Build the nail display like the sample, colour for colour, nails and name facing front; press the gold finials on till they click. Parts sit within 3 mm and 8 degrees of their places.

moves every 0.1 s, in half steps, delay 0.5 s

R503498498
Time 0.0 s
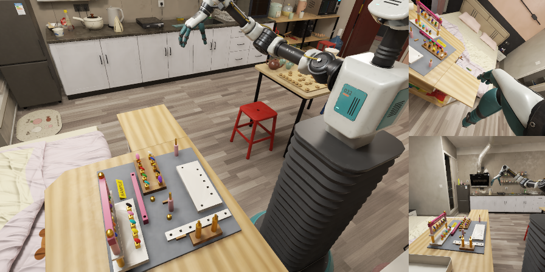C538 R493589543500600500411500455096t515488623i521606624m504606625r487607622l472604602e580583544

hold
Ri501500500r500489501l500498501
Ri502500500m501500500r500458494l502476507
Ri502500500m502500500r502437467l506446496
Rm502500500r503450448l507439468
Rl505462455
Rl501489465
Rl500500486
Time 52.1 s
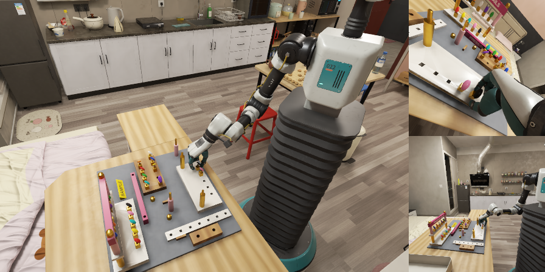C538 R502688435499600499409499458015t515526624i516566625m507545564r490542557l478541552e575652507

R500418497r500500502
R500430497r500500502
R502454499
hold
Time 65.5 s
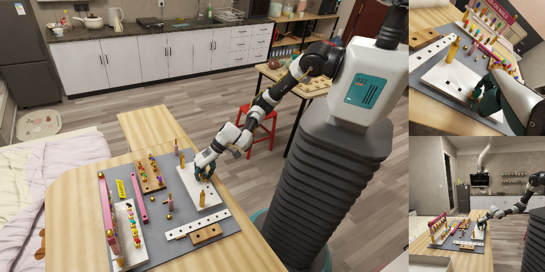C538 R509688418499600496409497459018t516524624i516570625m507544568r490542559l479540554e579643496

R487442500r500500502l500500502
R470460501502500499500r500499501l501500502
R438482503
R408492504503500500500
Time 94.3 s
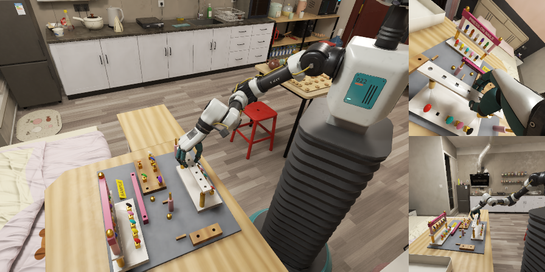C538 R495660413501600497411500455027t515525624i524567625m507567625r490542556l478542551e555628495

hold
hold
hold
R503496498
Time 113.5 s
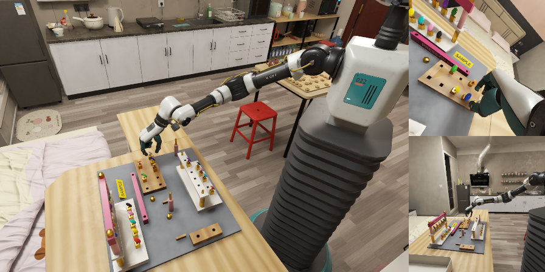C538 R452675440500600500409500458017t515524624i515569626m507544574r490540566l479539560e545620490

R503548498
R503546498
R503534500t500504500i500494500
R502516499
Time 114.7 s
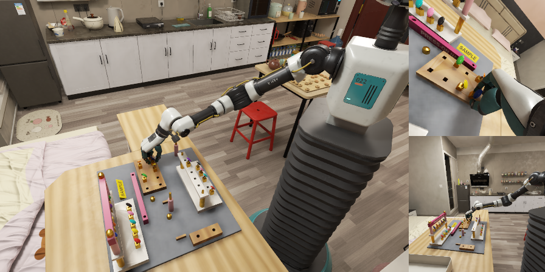C538 R452688440500600500409500459008t515530624i515561626m507544574r490540566l479539560e547627483

R504488499t501513496i503484494m500500497r500500497l501500497
R506476501m500500497r500500497l501500497
R506450501m500500497r500500497
R504424502m500500497r500500497l500500498
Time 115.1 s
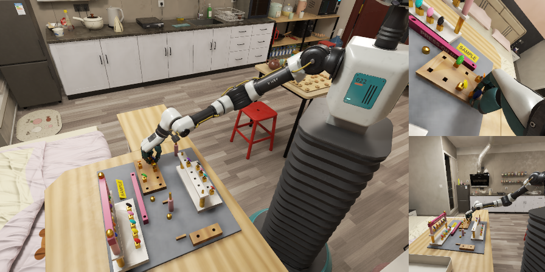C538 R452688440500600500409500459006t515531624i516559626m507544574r490540566l479539560e547627483

R508402497m500500497r500500497l500500498
R517398489
R534408473m500500497r500501497l500501498
R555428456
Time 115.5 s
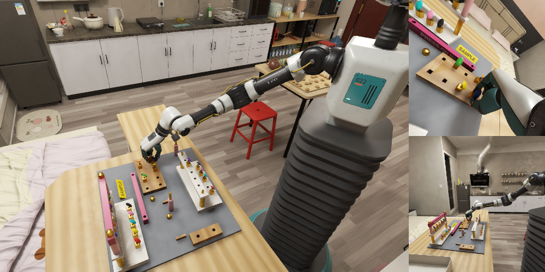C538 R452685440500600500409500459004t515532624i517558626m507544570r490540562l479539556e547626484

R575454437m500500497l500501498
R593478424
R602494416500498500500m500501498r500501499l500501499
R602498413
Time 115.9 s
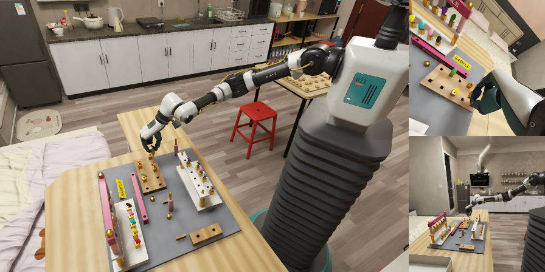C538 R454667439499600500409500459004t515532624i517558626m507544567r490540559l479539554e544617493

R602498413
R604498412502498499500t502512496r499501499
R601498415
R593498421500498500500
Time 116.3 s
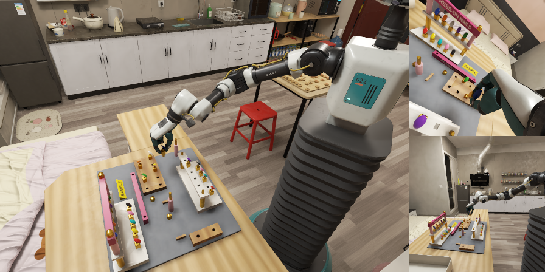C538 R469660426499600500409500459004t515532624i517558626m507544564r490541557l478541552e544614497

R580500434500498500500
R558500451
R536504471
R517512486
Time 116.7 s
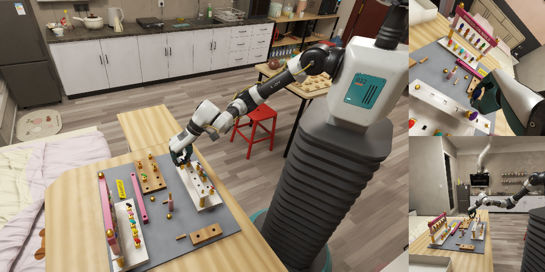C538 R489660408499600501409500458005t515532624i517558625m507545563r490542556l478541551e555633484

R508514497
hold
hold
hold
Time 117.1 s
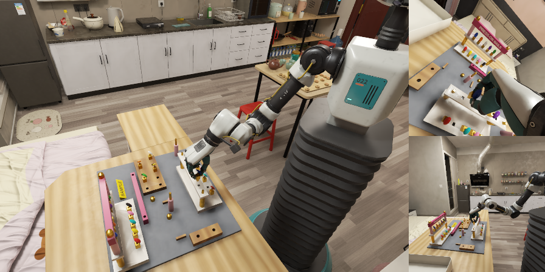C538 R502660397499600501410499457005t516532623i517558625m507545563r490542556l478541551e569647464

hold
R500500500499502498500
R498502501498502497500
R497504502496504495500
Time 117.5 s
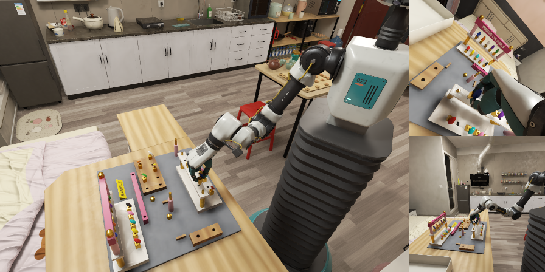C538 R504662395499600501410500457005t516532623i517558625m507545563r490542556l478541551e572648462

R498504501496504495500
hold
R502500499t503513496i501486495r500501499
R502504499
R503508500
R503510500
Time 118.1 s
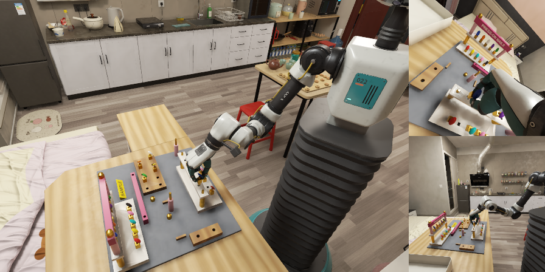C538 R503663395502600499409501459005t516532623i517558625m507545563r490542556l478541551e571648463

R503508500
R502508499
R502510499
R502510499t500512497
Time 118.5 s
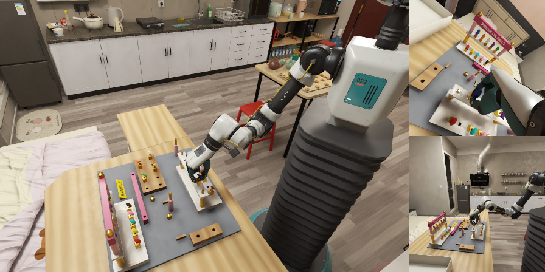C538 R503664395502600498409502459005t517532623i516558625m507545563r490543556l478541551e571648463

R502508499
R502504499
hold
R502498499500500500500
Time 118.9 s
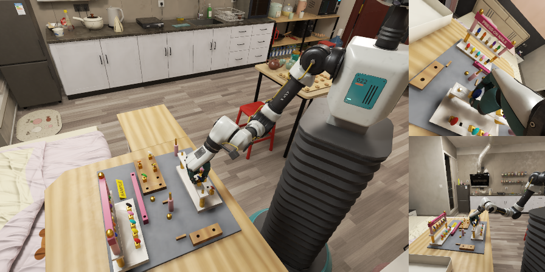C538 R503667395502600498409502459005t517532623i516558626m507545563r490543556l478541551e572648464

hold
R502498499
hold
hold
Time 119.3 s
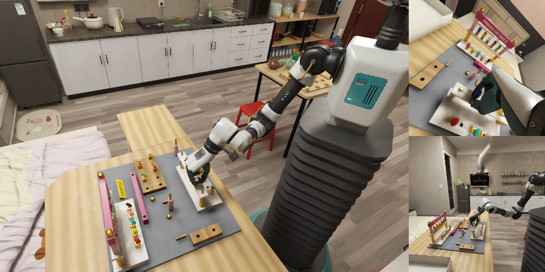C538 R503668395502600498409501459005t516532624i516557625m507545563r490543556l478541551e572649464

hold
R503498500t500508498i501492497
Rt500501500i500499500
Rt500498500i500502500
Rt500496500i500503500
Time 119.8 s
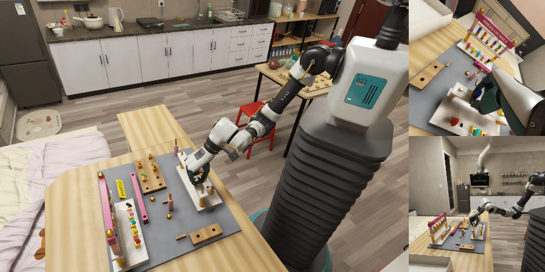C538 R503668395502600498409501459005t516532624i516557625m507545563r490543556l478541551e572649464

Rt500492500i499510500m500500502r500499501l500499501
Rt499492500i499511500m500501504r500499502l500499504
Rt499497500i499507500m500500505r500498506l500499503
Rm499498507r500499504l501499506
R503492498l501499504
R502480499m500499504r500500502l501499504
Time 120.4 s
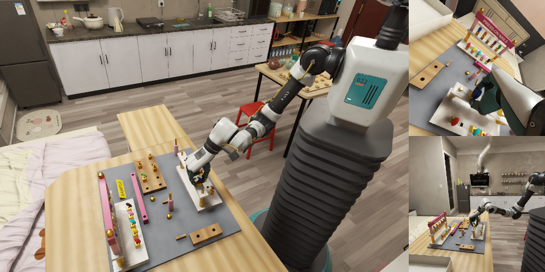C538 R503668395502600498409501459008t516529624i516560626m507545563r490543556l478541551e572649464

R502460499m500500502r500500502
R502438499m500500502r500500502
R500430503m500500502r500500502
R492446512r500500502
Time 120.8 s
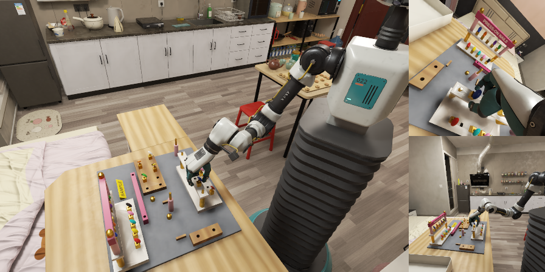C538 R503668395502600498409501459019t515523624i515569626m507544569r490541561l478540555e572649464

R474468526r500500502
R452486546r500500502
R430494566501500502500
R414496584
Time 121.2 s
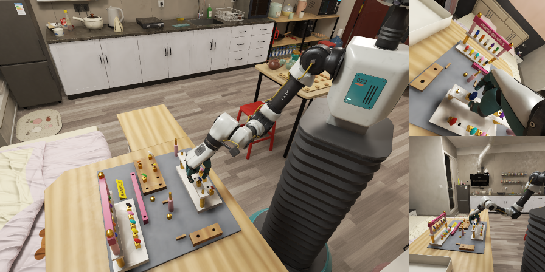C538 R503664395502600498409501459018t515524624i515570626m506543572r490541563l479539559e570647463

R406496590
R402494596501498502500
R404498592
R403504593
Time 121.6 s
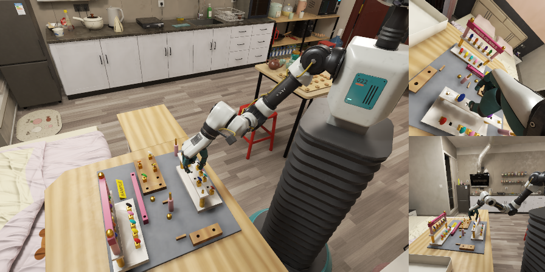C538 R498655400502600498409501459018t515524624i515570626m506543574r490541565l479539559e561642470

R400520593500500503500
R401542591
R408562586
R425574570501498502500
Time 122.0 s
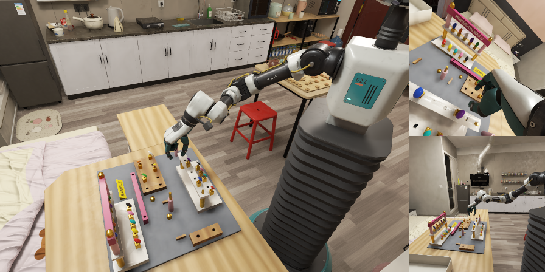C538 R482655416502600499409501459017t515524624i515570626m506543574r490541566l479539559e546618496

R449572548502498503500
R474556526
R492532509
hold
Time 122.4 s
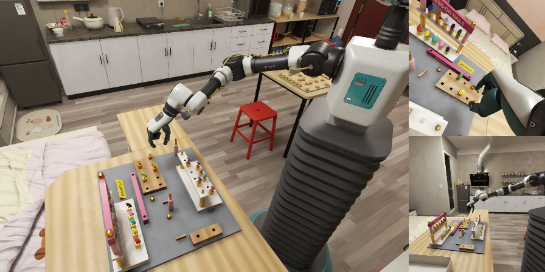C538 R460659437501600499409501458017t515524624i515570626m506543574r490541566l479539559e541602503

R504502499
hold
hold
R503506500500502500500
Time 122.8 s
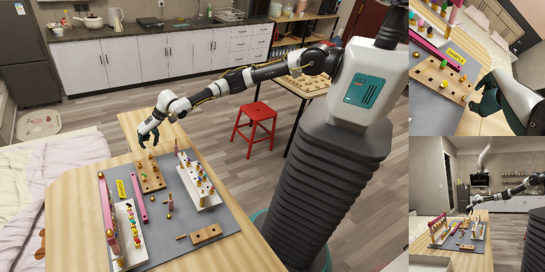C538 R448672449500600500409500458017t515524624i515570626m506543574r490541566l479539559e543614494

R503520500
R504540499500502500500
R503552498500502500500
R504548499
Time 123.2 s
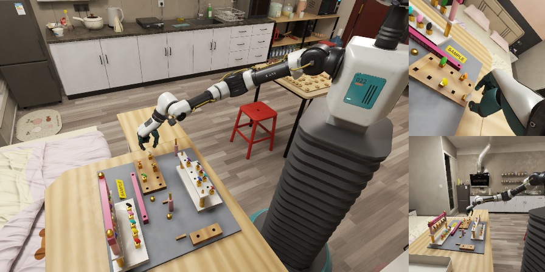C538 R448675449500600500409500457017t515524624i515570626m506543574r490541566l479539559e543616493

R503532498t500504501i501494500
R503514500
R504504499t500505500i501493500
Rt500506500i500494500
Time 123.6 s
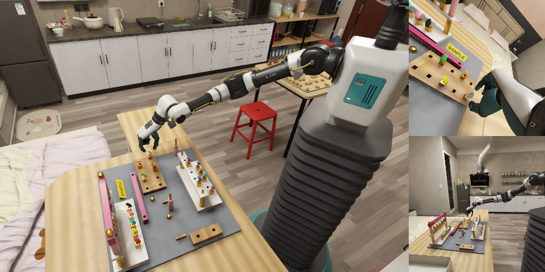C538 R447678449500600500409500458017t515524624i515570626m506543574r490541566l479539559e544619490

Rt500506500i500494500
R503496500t499505500i500493500
Rt500501499i500497499
Rt500506498i501492497r500500499
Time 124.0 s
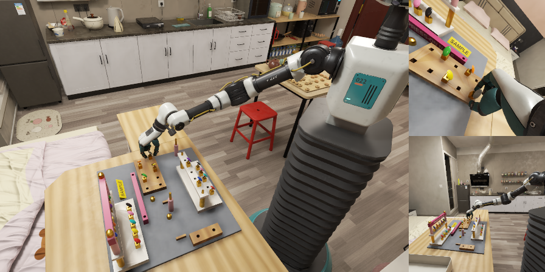C538 R448687449500600500409500459013t515526625i516565626m506543574r490541566l479539559e545623485

Rt501512496i502487495m500500497r500500497l500500498
Rt502515495i503484494l501500497
R506494501m500500497r500500497
Rm500500497r500500497l501501497
